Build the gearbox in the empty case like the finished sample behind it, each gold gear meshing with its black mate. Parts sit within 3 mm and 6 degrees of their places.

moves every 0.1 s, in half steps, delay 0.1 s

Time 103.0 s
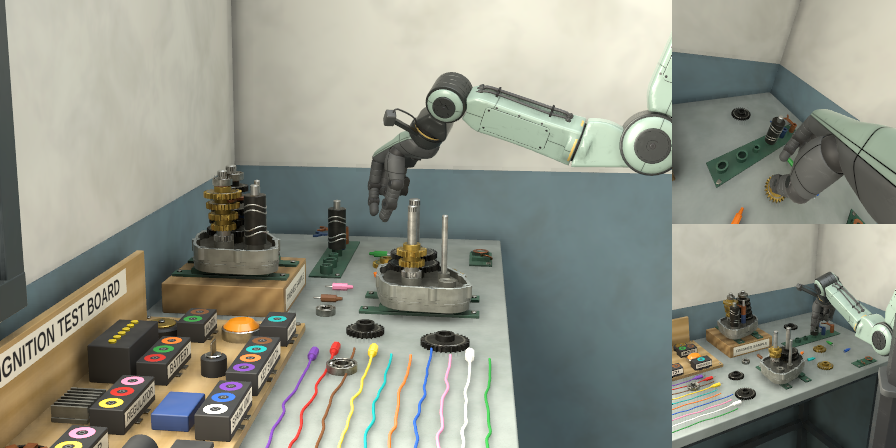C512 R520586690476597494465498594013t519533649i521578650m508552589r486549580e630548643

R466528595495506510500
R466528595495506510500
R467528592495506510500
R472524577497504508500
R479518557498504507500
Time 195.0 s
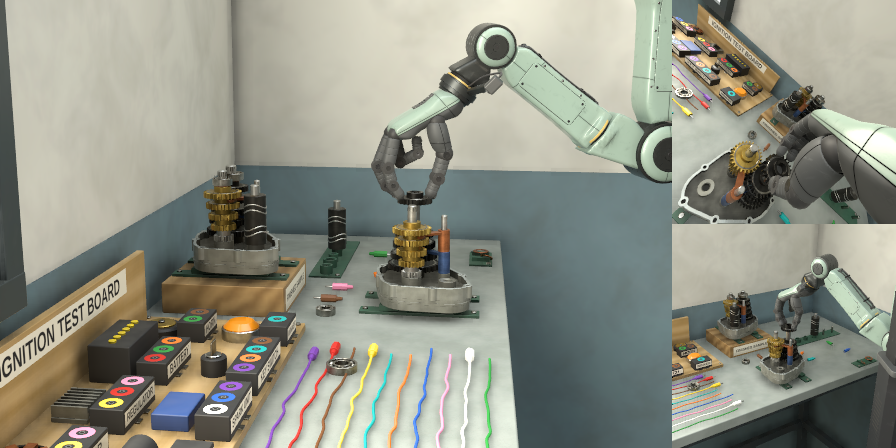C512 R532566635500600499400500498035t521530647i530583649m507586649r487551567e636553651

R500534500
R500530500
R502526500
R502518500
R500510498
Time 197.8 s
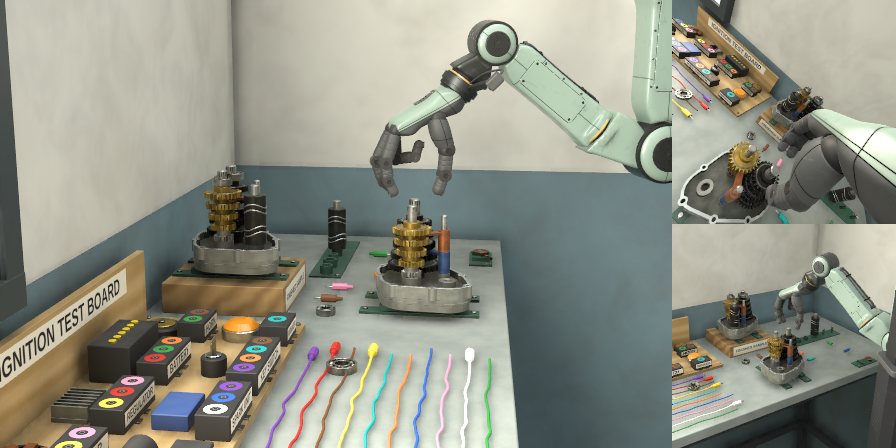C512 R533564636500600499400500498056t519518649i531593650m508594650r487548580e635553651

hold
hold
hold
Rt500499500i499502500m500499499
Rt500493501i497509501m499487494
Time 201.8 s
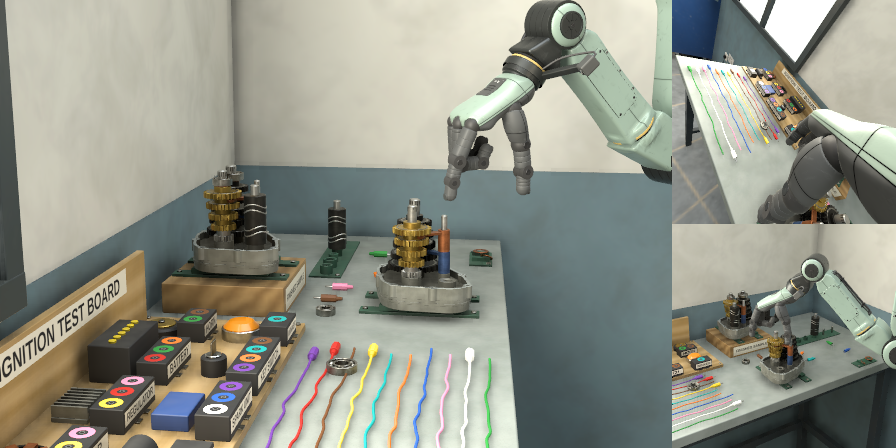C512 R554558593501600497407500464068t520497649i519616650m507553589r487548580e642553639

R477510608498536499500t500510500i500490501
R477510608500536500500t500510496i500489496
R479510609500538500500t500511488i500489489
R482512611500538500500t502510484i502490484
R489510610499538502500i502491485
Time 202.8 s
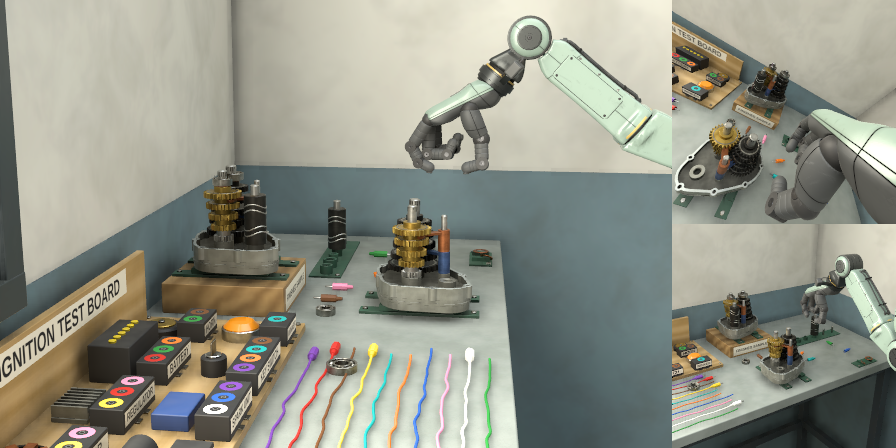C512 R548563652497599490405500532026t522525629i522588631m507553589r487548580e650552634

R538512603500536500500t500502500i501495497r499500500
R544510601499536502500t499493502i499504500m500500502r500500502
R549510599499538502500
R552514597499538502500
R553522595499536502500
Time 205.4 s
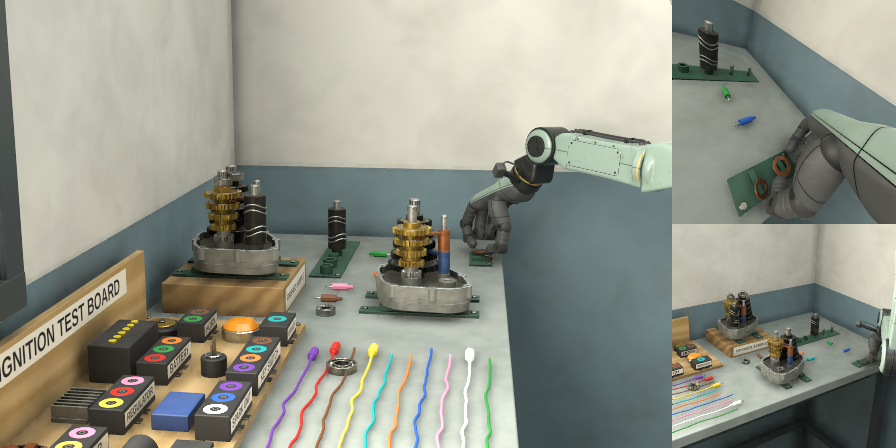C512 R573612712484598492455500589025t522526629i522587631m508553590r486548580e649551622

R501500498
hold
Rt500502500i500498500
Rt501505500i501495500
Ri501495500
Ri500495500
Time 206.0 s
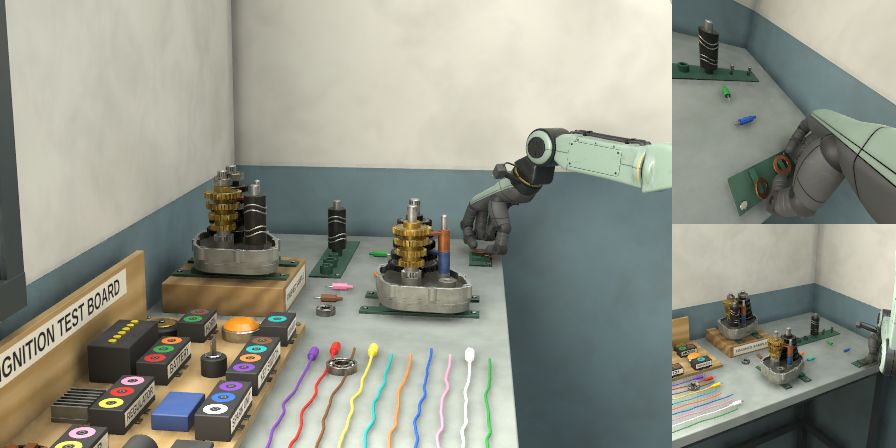C512 R573612712484598492455500589021t522529629i523584631m508553590r486548580e649551622

Rt500502500i500495500
Ri501495500
Rt500502500i501495500
Rt500503500i501495500
Rt499504500i500495500
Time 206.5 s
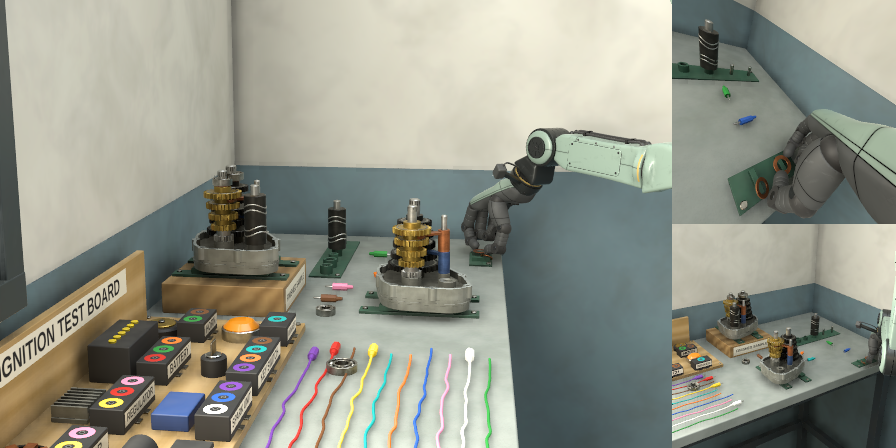C512 R573612712484598492455500589013t523532629i524577631m508553590r486548580e649551622

Rt500501500i500499500
Rt500501498i500498498m500500499r500500499
Rt501503498i501496498m500499496r500500496
Rt500503498
Rt500504498i501495498m500500496r500500496
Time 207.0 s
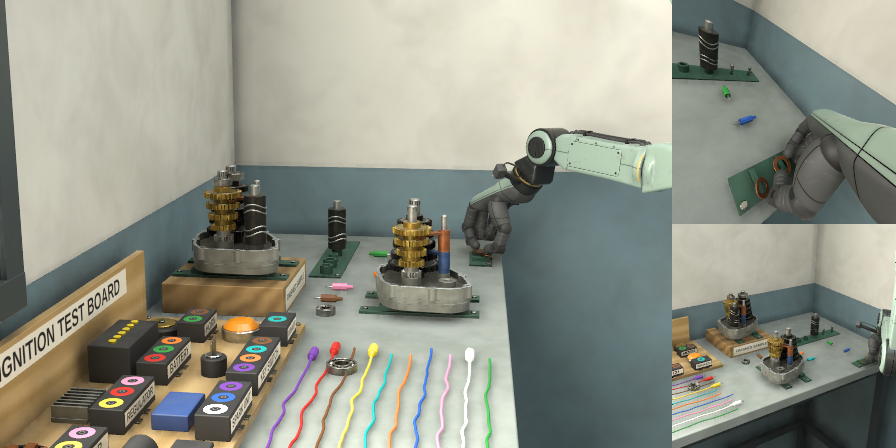C512 R573612712484598492455500589012t523533629i524576631m508552587r486548578e649551622

Rm500500496r500500497
Rm500500496r500500497
Rm500500496r500500497
R500498500m500500496r500501497
R500480500
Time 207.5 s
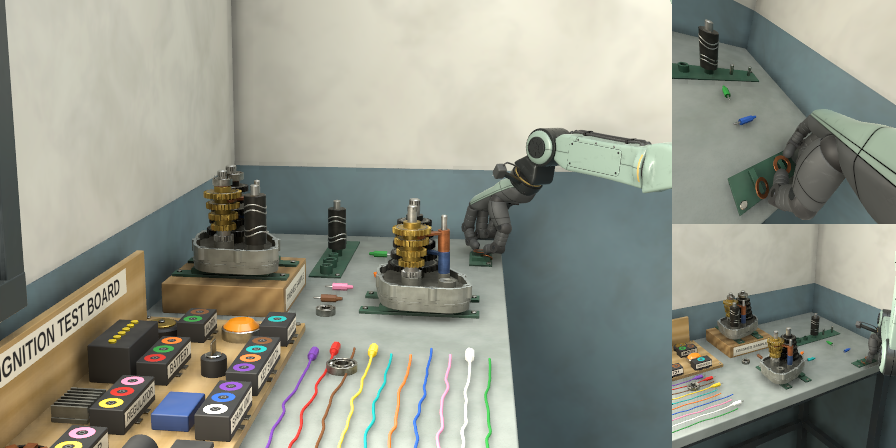C512 R573612712484598492455500589011t523534629i524576631m508552581r487548573e649551622

R500458500m500501498r500501498
R496430498
R491412491500496500500m500501499r500501498
R473418472500484500500
R452434451498474499500
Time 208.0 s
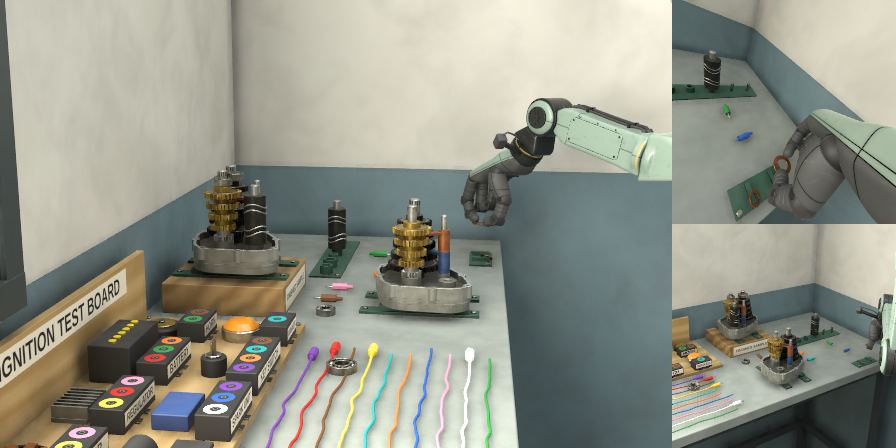C512 R571595710484598492453499588012t523534629i524576631m508553578r486550570e650551622

R438452439498468499500
R430464433499466502500
R431468431499464502500
R434468428497462501500
R438470423497464501500
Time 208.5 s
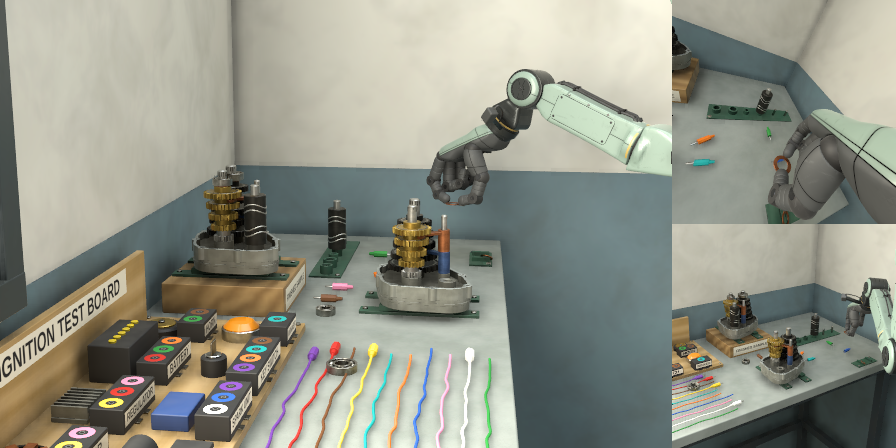C512 R555584693488599488429500570012t523534629i524576631m508553578r486550569e650551627

R444468421499464502500
R450468418499464502500
R455468416497462501500
R461468412497462501500
R467468408497464501500
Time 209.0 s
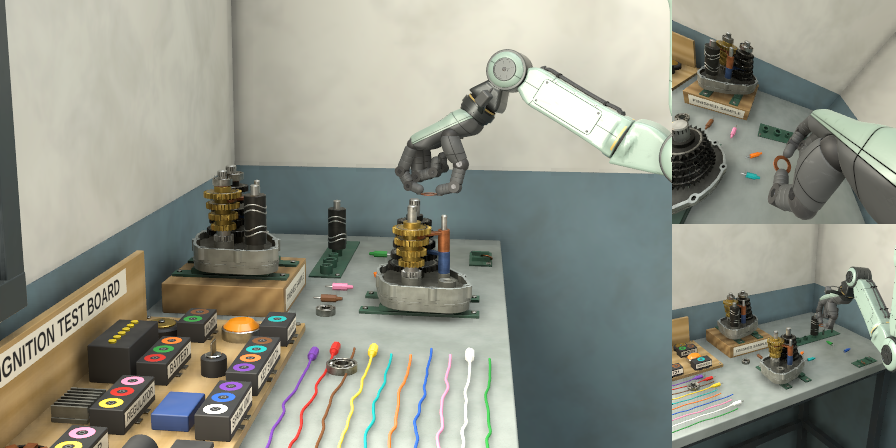C512 R541575671493599485409500542012t523534629i524576631m508553578r486550569e646552633

R473470406498464499500
R475470405498464499500
R476468403497464501500
R479472407497464501500
R484496429497472501500
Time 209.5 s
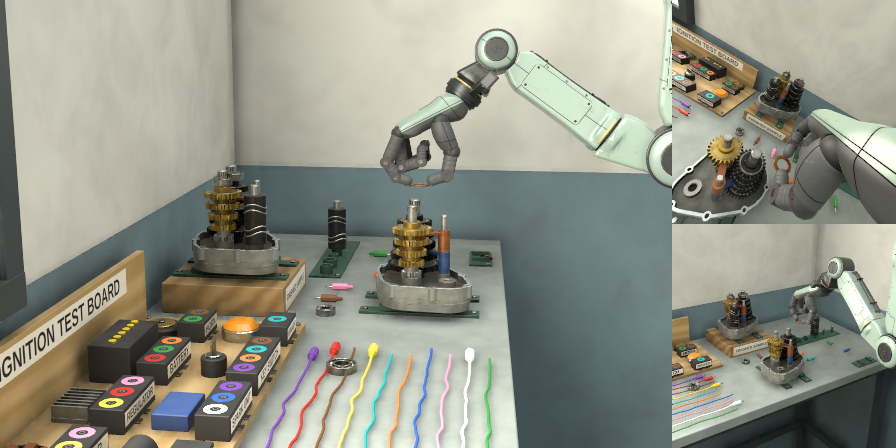C512 R535567645498599484401500510012t523534629i524576631m508553578r486550569e640553637

R490520456497484501500
R496520480497492501500
hold
R500500500
Rt499503499
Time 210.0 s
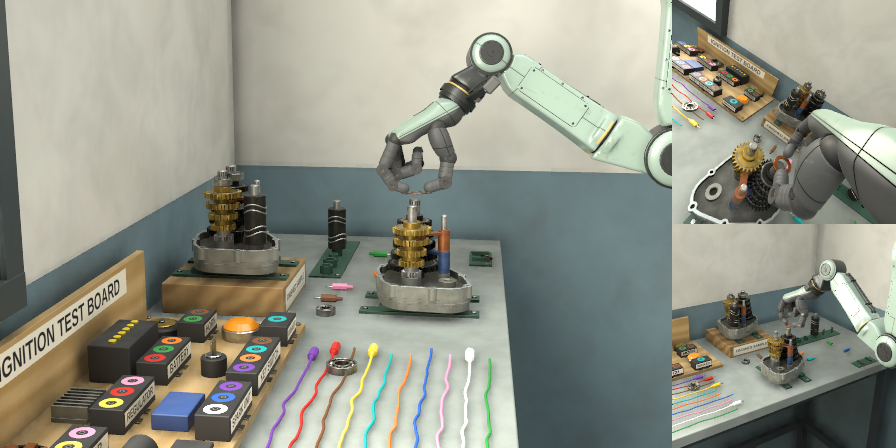C512 R533569637500598483400500499012t523534629i524576631m508553578r486550569e638553637

hold
R496504498504500502500
R495506497506500505500
R497508497505500504500
R498510499
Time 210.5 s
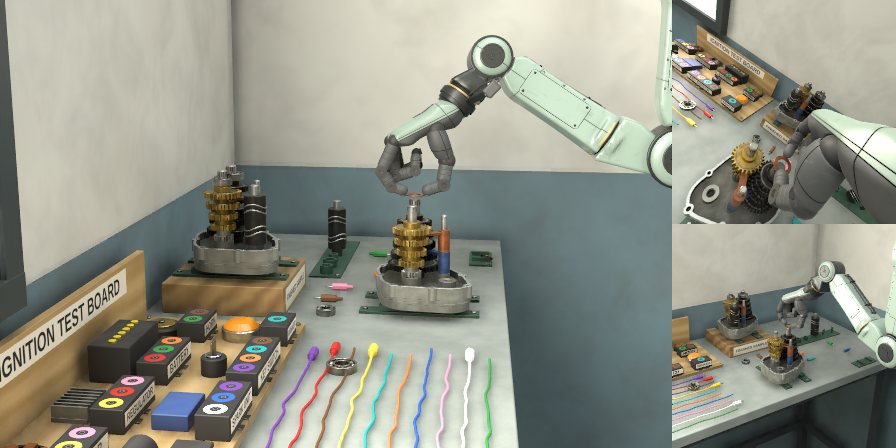C512 R532570636498599485400497499012t522534630i524576631m508553578r486550569e639553637

R500512500
R500510500
R500506500
hold
hold
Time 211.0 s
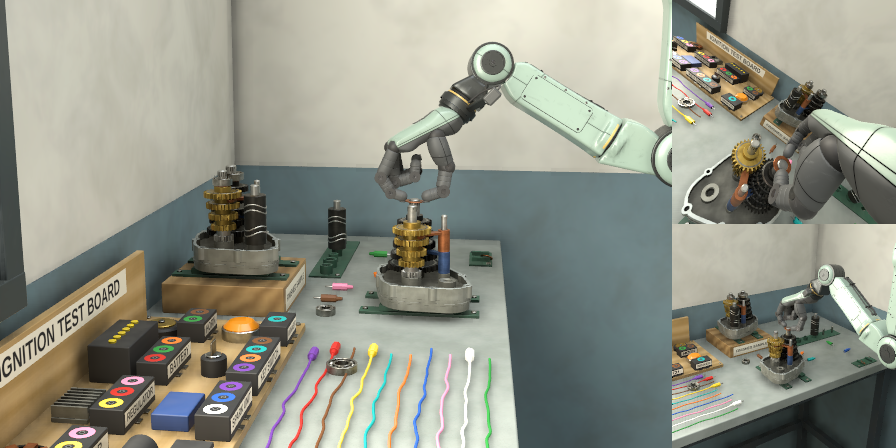C512 R532572636497599485400497499012t522534630i524576631m508553578r486550569e641553637

hold
R500512500
R500524500
R503526499
R503520499
R500510500
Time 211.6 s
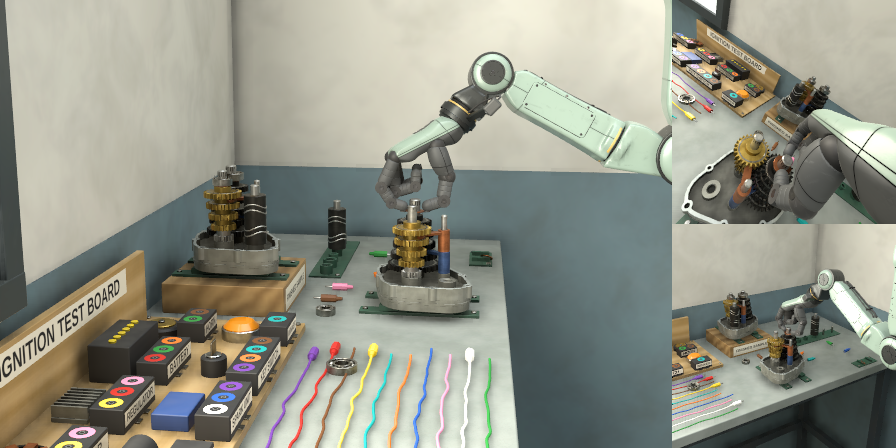C512 R532577636498599485400497499012t522534630i524576631m508553578r486550569e643553637

hold
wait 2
Rt500502499i501497499
Rt500500499i500499500
Rt500499500i500501500
hold
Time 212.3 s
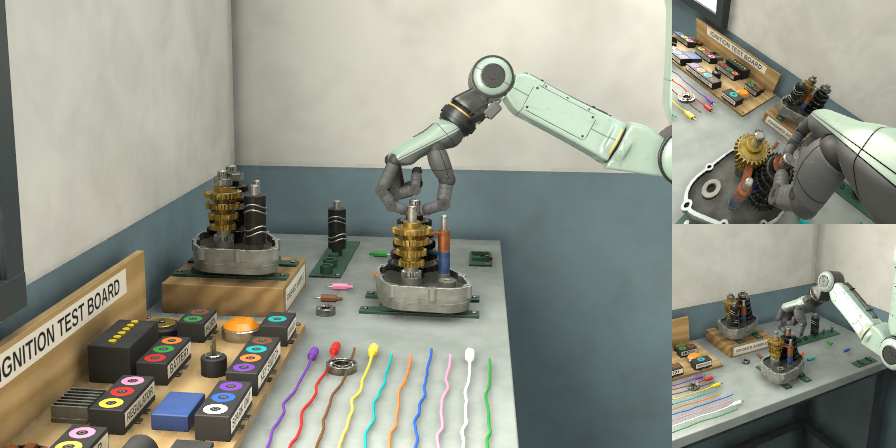C512 R532578636497599485400497499012t522534630i524576631m508553578r486550569e643553637

Rt500498501i500502500
Rt500498500i499504500m500500502r500499502
Rt500495499i499507499m500499506r500499506
Rt500495499i499507499m500499508r500499507
Rt500497500m500500507r500499507
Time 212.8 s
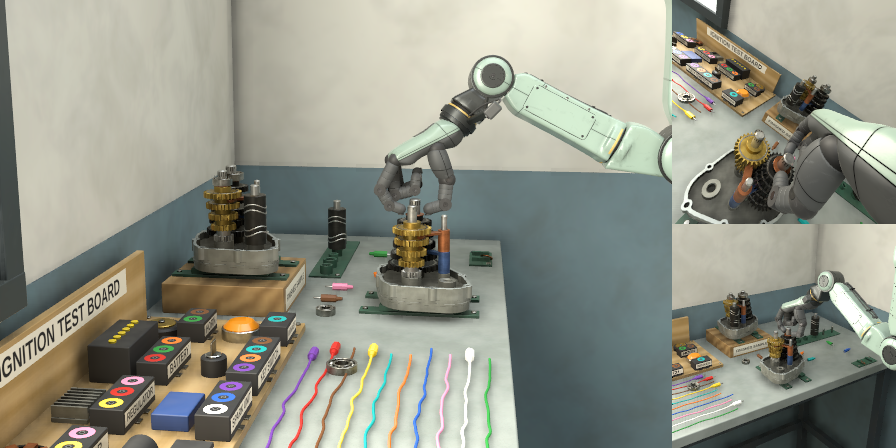C512 R532578636497599485400497499017t522531629i523580631m508553580r487549571e643553637

Rm500500505r500499505
Rt500501500m500500503
Rm500500502
Rr500500501
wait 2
R500486500i500499501m500500501
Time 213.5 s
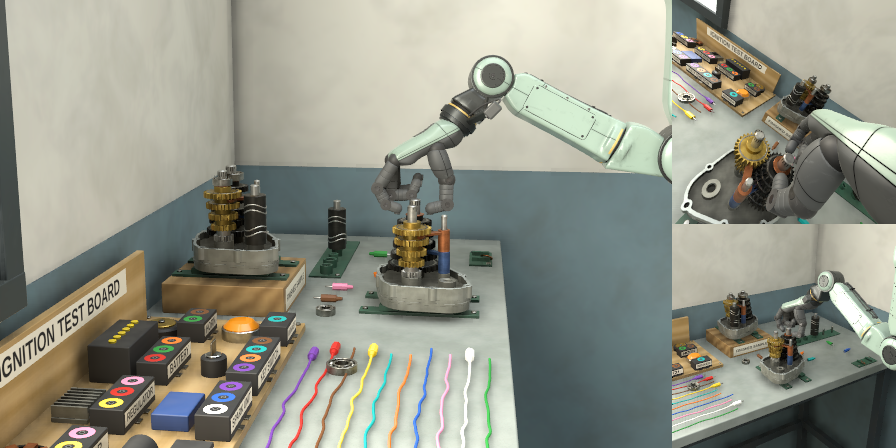C512 R532578636497599485400497499021t522528629i523585630m508553589r487548580e643553637

R502470501
R507458510498502499500i500499500
R514460522496504500500
R529492542490508502500
R545528560484512501500
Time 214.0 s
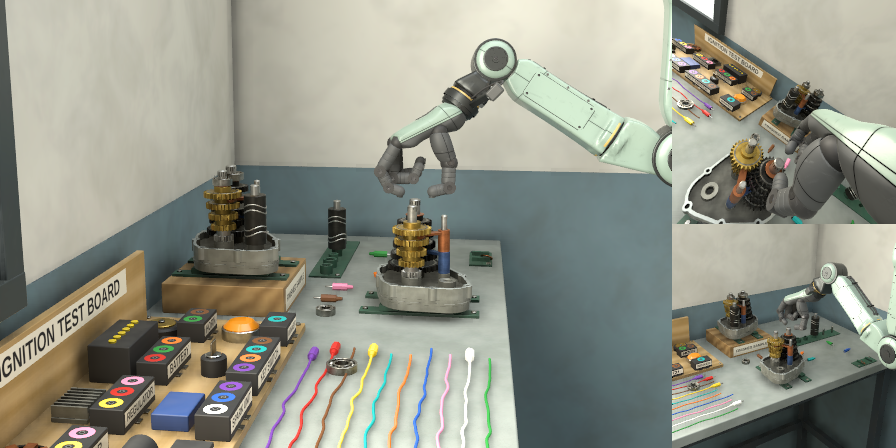C512 R534570638497599484400497501021t522528629i523584630m508553590r487548580e641553637

R550542569481514502500
R548544568483514503500
R547544566484514501500
R546544563486514502500
R546544563485514504500
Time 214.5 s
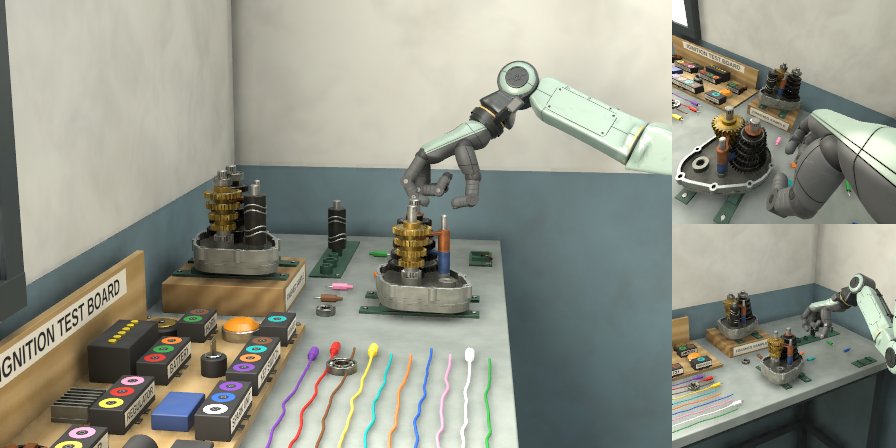C512 R546579655491595469401495513021t522528629i523584630m508553590r487548580e651551629

R548544564485512504500
R549542566486512502500
R549544566486514502500
R549546566485514504500
R550548569484514506500
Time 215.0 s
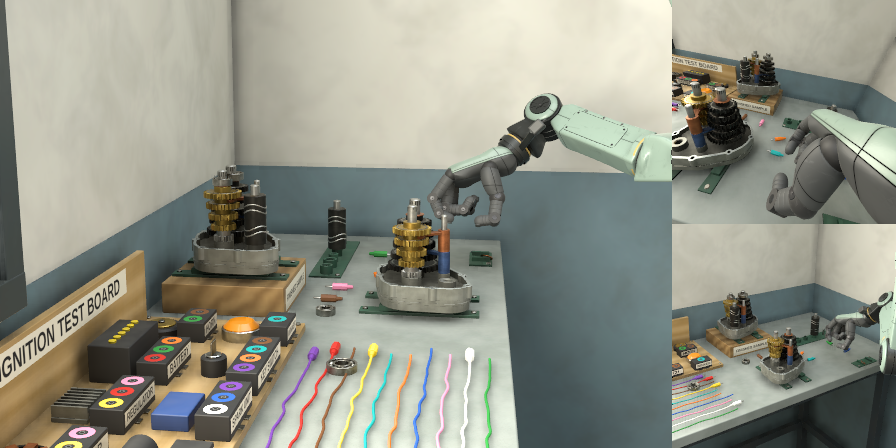C512 R559591673482588456404494527021t522528629i523584630m508553590r487548580e648551623

R553548573482514505500
R554550573482516505500
R554550573484516506500
R547542561488512503500
R536532547490508502500
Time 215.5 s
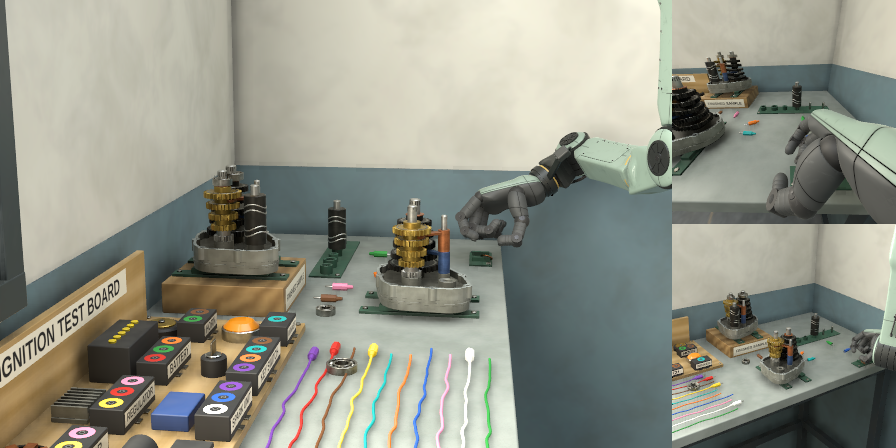C512 R573604692468578446410492542021t522528629i523584630m508553590r487548580e640552631

R521518527496504500500
R507506510498502499500
hold
R498500499
hold
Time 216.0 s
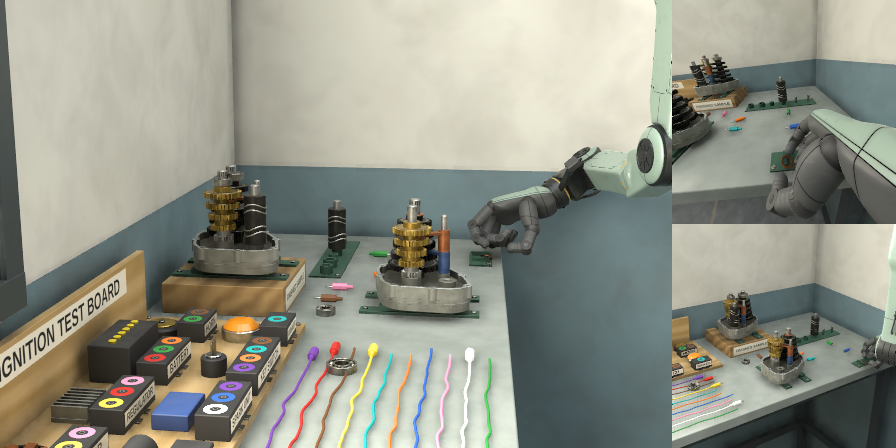C512 R578608698464574443412493546021t522528629i523584630m508553590r487548580e638553637

hold
hold
R499502502
hold
hold
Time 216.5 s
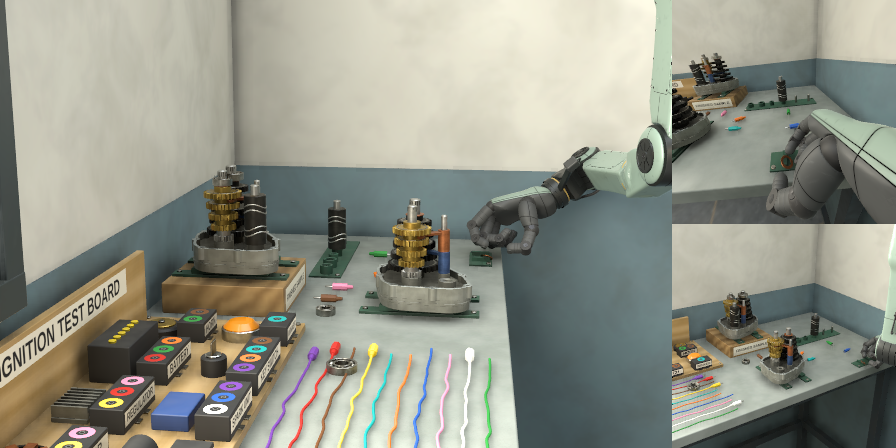C512 R577608698464574443412493546021t522528629i523584630m508553590r487548580e638553637

hold
R489502504498506499500
R481506509496512500500
R478514510493512501500
R481522509495512502500
R489522506497508501500
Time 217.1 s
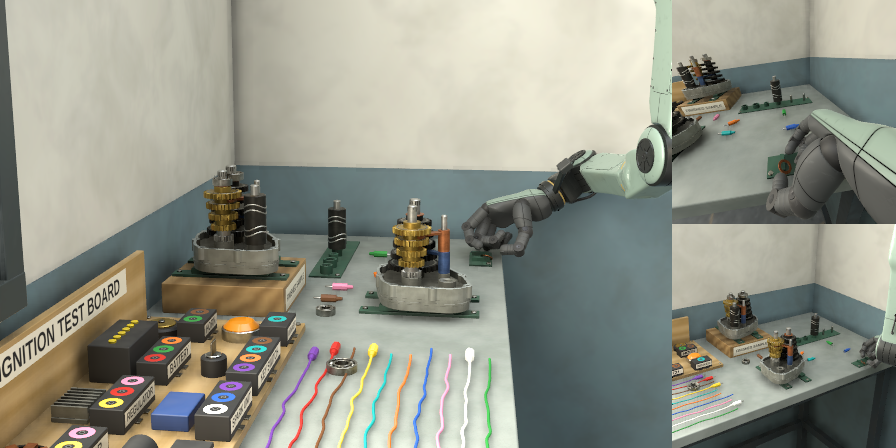C512 R574610700461572443415495552021t522528629i523584630m508553590r487548580e638553638

R497518501
R501518498
hold
Rr501501501
R500514500
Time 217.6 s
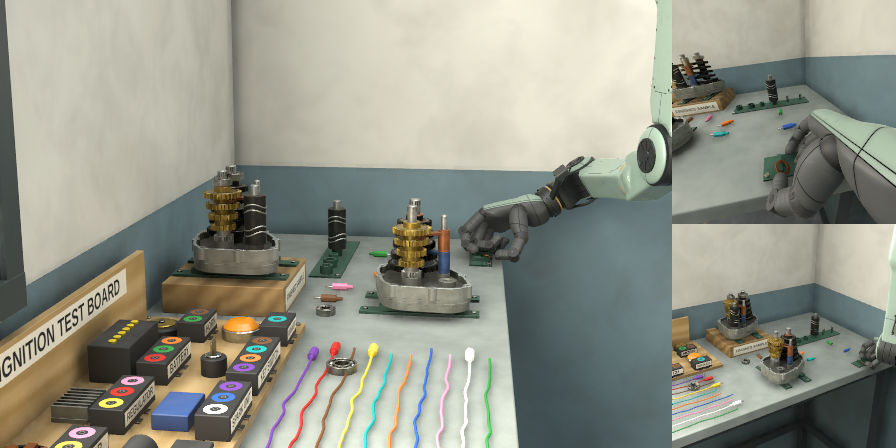C512 R572612701458573446417493555021t522528629i523584630m508553590r486548579e638553637

R500512500r501502502
R499498502
R497484505r501502502
R497482505
Rr500499500
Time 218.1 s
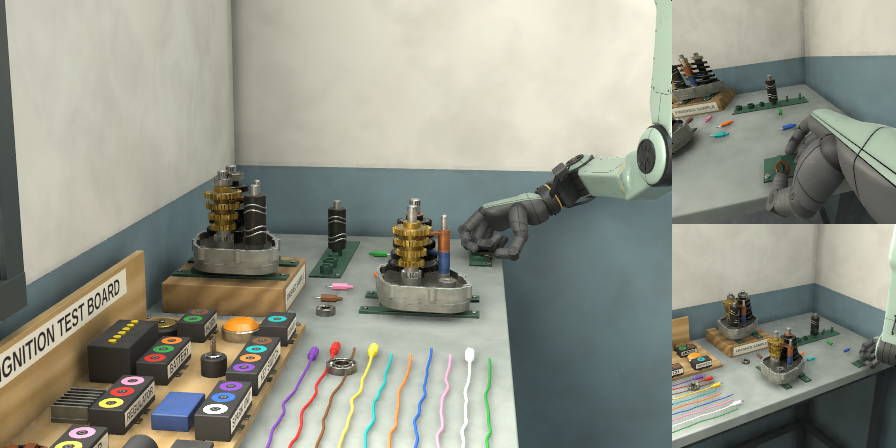C512 R572610701459573445417494555021t522528629i523584630m508553590r487549581e638553637

Rr500499499
R499498497
hold
R501500498498504495500
R504500495497508488500
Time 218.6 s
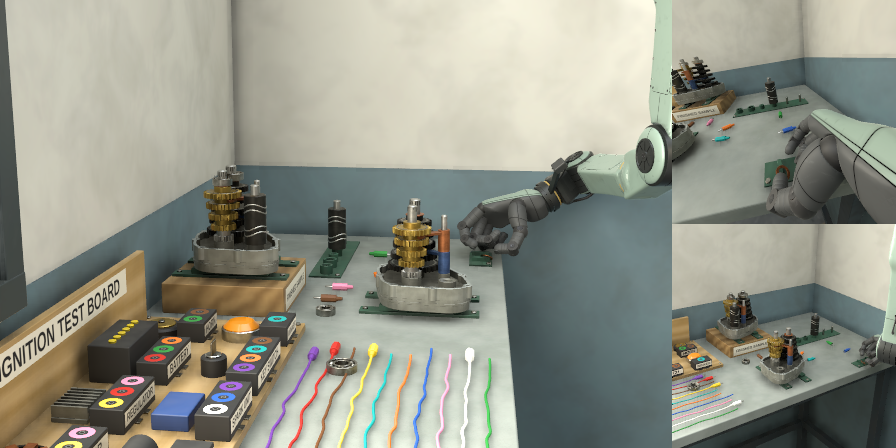C512 R572609701459572444417495555021t522528629i523584630m508553590r487549580e638553638

R505504494497508483500
R504510495496508485500
R501516498497506492500
R500518500499502497500
R501516498
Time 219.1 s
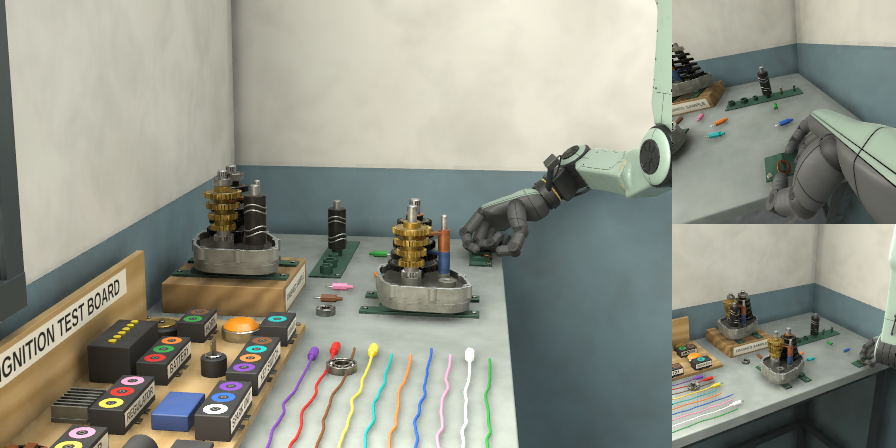C512 R573611700463574444421506561021t522528629i523584630m508553590r487548579e639553635

R501514498
hold
hold
Rt500504500i500497500
Rt500505500i501495500
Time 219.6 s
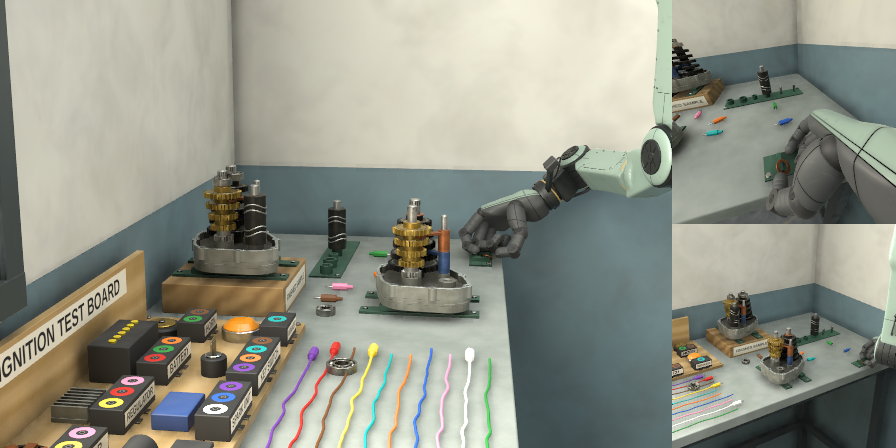C512 R573611701463576446421505561021t522528629i523584630m508553590r486548579e639553634

hold
Ri501495500
Rt500502500i500495501
hold
Rt500503500i500495500
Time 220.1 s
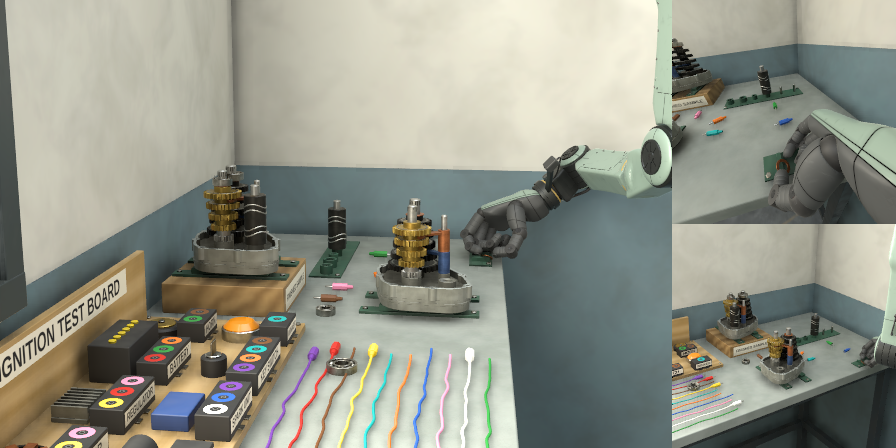C512 R573611701463576446421505561011t522534629i524576631m508553590r486548579e639553634

Rt500503500i501494500
Rt500503500i501494500
Rt500503500i501495500
Rt500503500i501494500
Rt500503500i501494500
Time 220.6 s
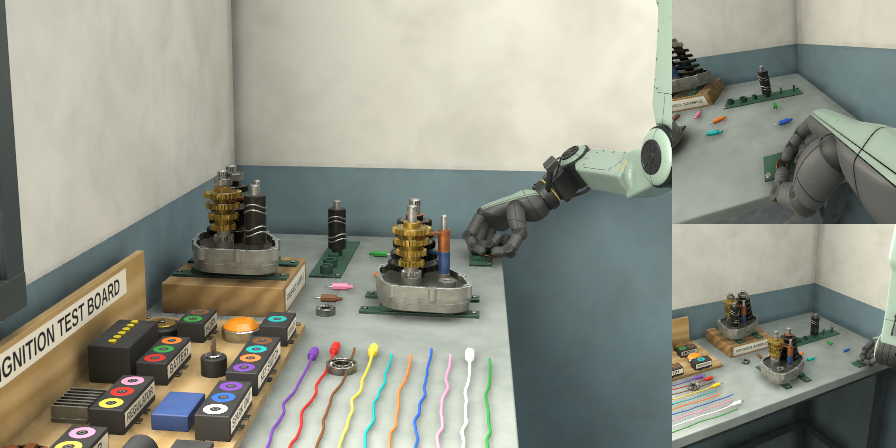C512 R573611701463576446421505561003t523538629i525568631m508553590r486548579e639553634

Rt499504500
Rt500505499
Rt500505499
Rt500505500
Rt500505500
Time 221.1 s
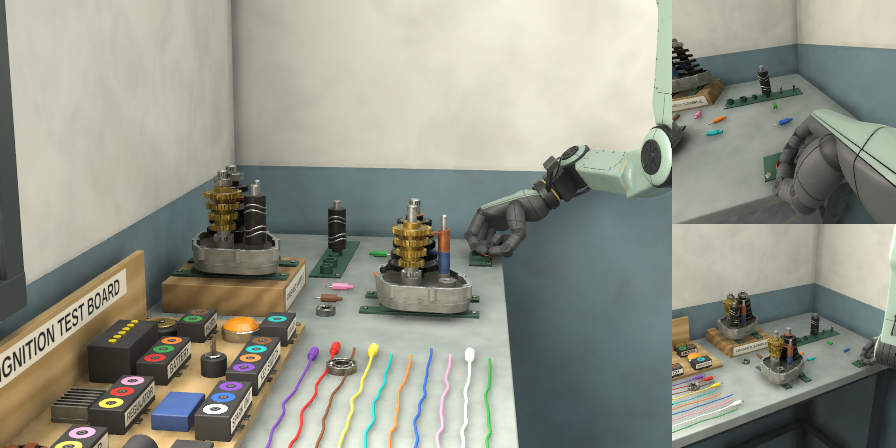C512 R573611701463576446421505561000t522544629i526563631m508553590r486548579e639553634

Rt500504500
Rt500500499i500499499
Rt500501499i500497498m500500497r500501499
Rt500502499m500499496r500501497
R501508498494500499500t501500499i500500499m500500497r500500498
R501500498496498498500t500493500i499509500m499500500r501500500
R501494498503496497500t500485500i498518500m500500503r501500502
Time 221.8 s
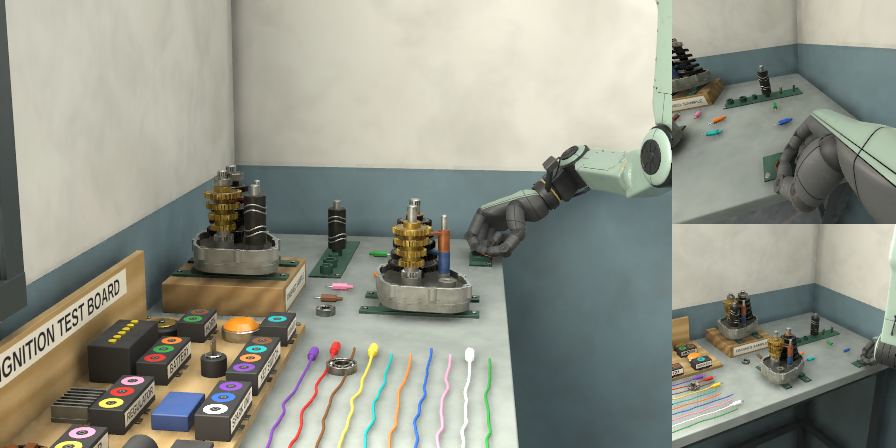C512 R573611701464576446420505560000t522547628i525562631m508552587r486549577e639553634

R499490497513492495500t500483502i497520500m500500503r500500503
R498490499520488494500
R497492501523486493500t500494500
R497494501522488495500
R498496499517492497500
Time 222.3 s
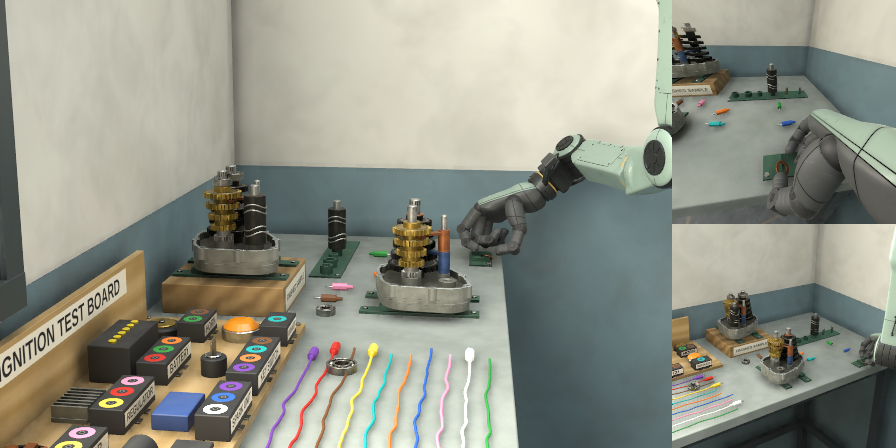C512 R573610701472585455416501554020t522529630i523584630m508552589r486548580e640553632

R499498497510494498500
R500498500
hold
hold
hold
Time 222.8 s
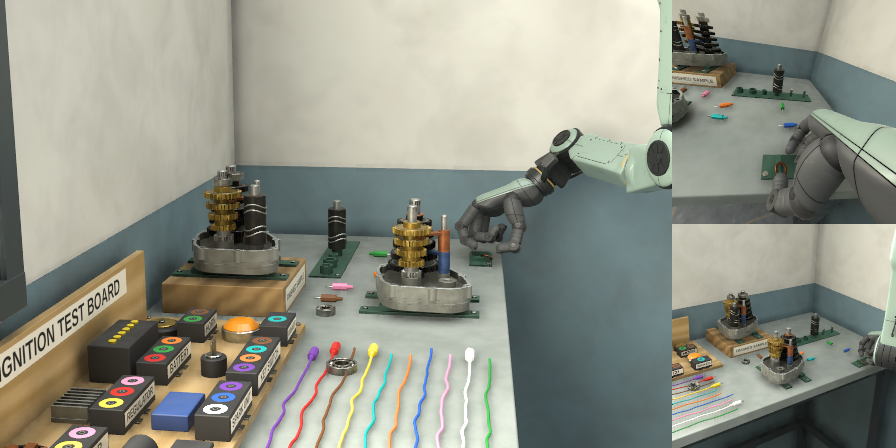C512 R573609701476589461413498550021t522528629i522584630m508552589r486548580e640552631

R501508498498504499500
R503516499496508500500
R503518499496506500500
R500514500
R500508500
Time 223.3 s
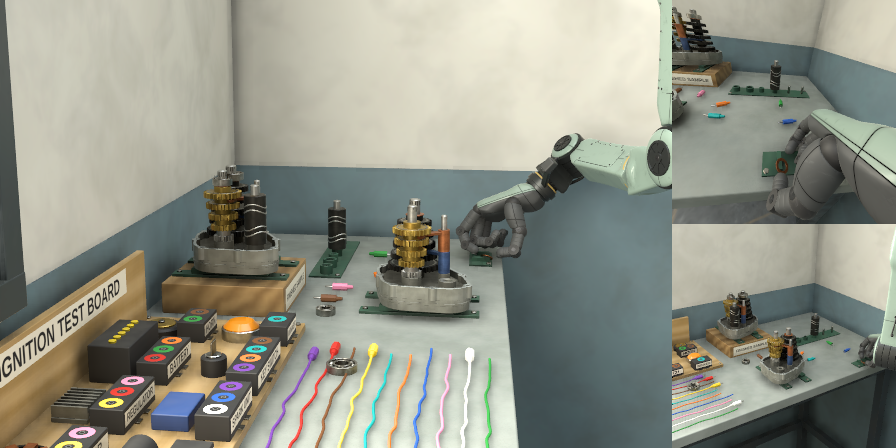C512 R573612701475588460415500553021t522528629i522584630m508552589r486548580e640552630

hold
R500500500
hold
Rt500502500i500498500
Rt500505500i500495500
hold
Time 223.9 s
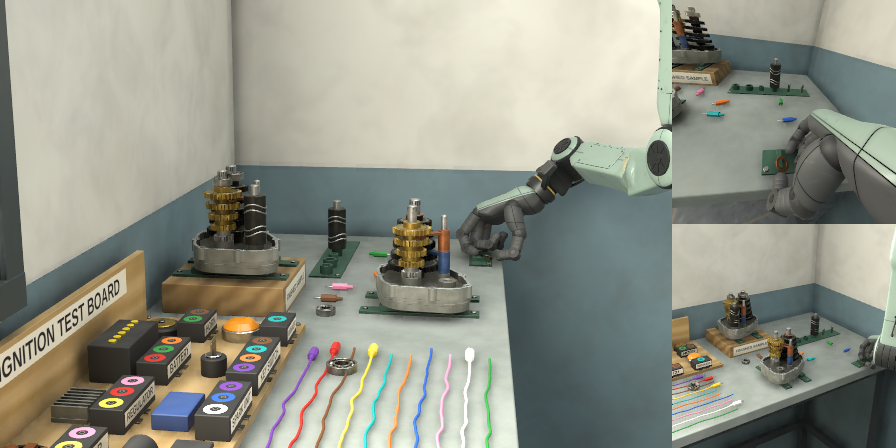C512 R573613701475588460415500553020t522529629i523583630m508552589r486548580e640552630

Ri500495500
Ri500495500
Rt500501500i501495500
Rt500502500i501495500
Rt500503500i500495500
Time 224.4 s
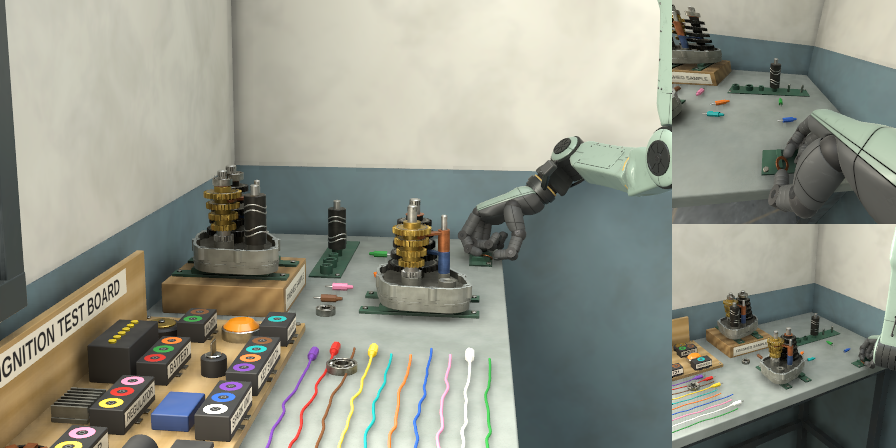C512 R573613701475588460415500553011t522534629i524575631m508552589r486548580e640552630

Rt500504500i500495500
Rt500504500i500495500
Rt500499500i500499500
Rt500501498i500498498m500500499r500500499
Rt501502498i501496498m500499496r500500496
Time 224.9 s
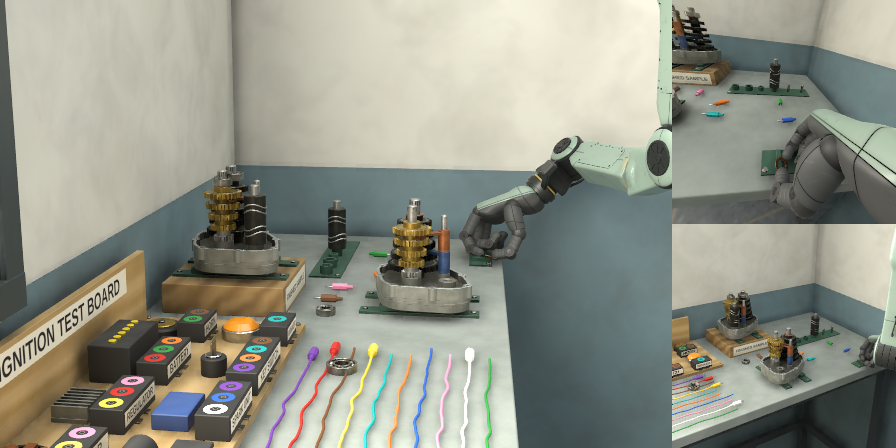C512 R573613701475588460415500553007t522536629i524572631m508552589r486548580e640552630

hold
Rt501503499m500500496r500500496
Rt500503499m500500496r500500497
Rm500500496r500500497
R499498497i501495498m500500496r500501497
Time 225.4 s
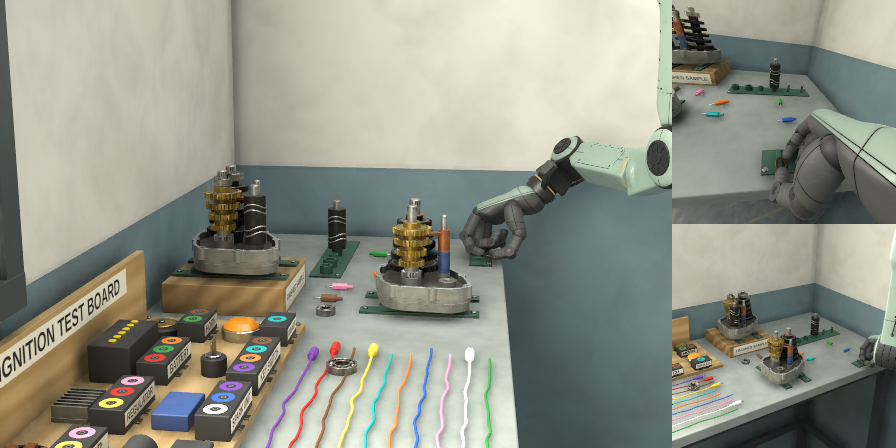C512 R573613701475588460415500553006t523537629i524572631m508552583r486548574e640552630

R499484497
R499464497m500501497r500501497
R500438500i500497498r500501498
R498420495t500502499m500501499
R487416476503492497500
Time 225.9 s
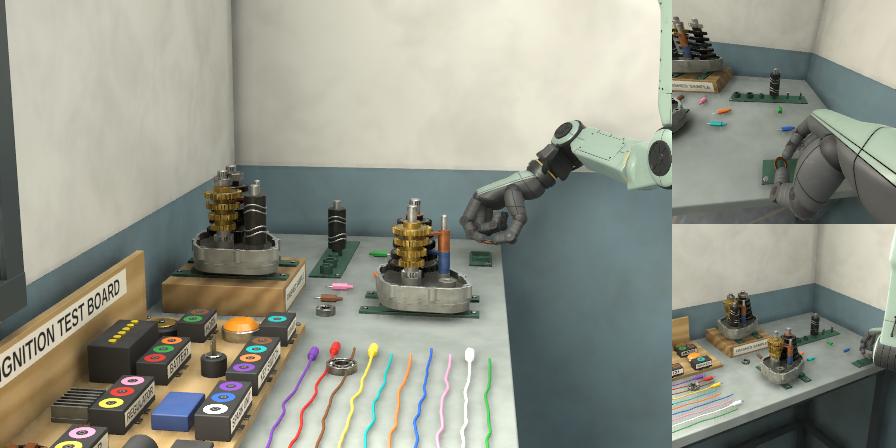C512 R573603701475588460415500553006t522537629i524571631m508553579r486550570e641552629

R471422454509480495500t500503499i501496498
R460442433511474496500
R456460423512470497500m500500499
R453468419513468495500r500501499
R453470419514468498500
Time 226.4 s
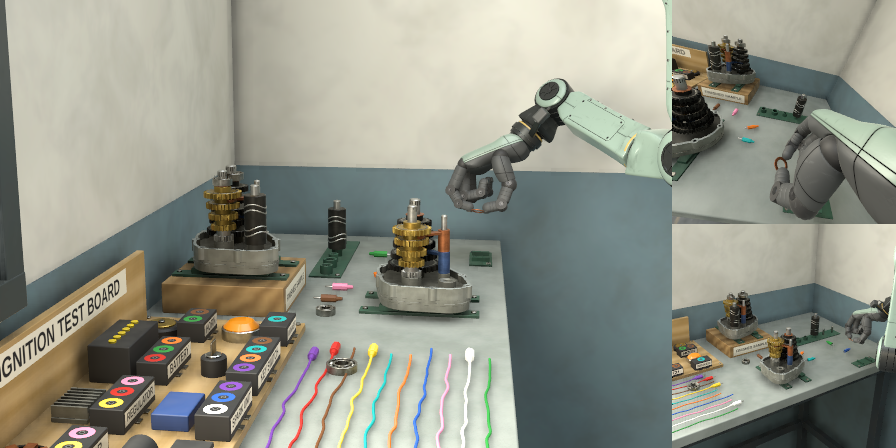C512 R565586685487593466406499534007t522537629i524571631m508553578r486550570e644552626

R453472419513468500500
R453470419513468500500
R453470419515468500500
R453470419514468502500
R453470419514468504500
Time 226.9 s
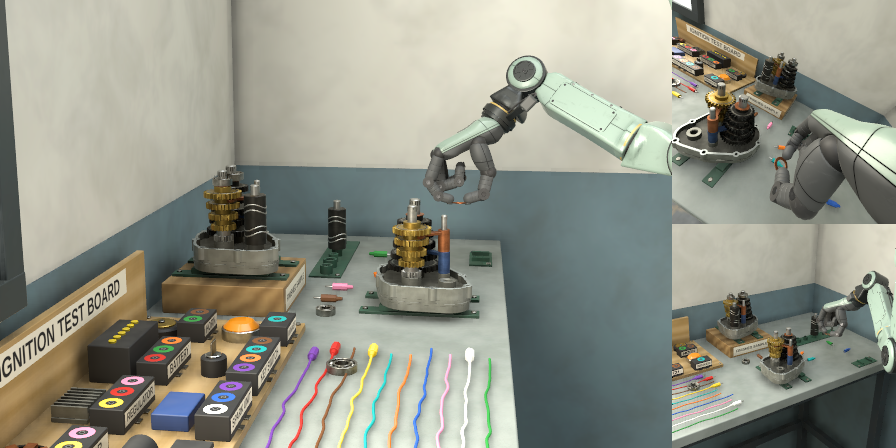C512 R553578664498598478400498505006t522537629i524571631m508553578r486551569e648552629

R453470419514468504500
R454470417514468504500
R454470417514468504500
R456472418513468506500
R456472418512468508500
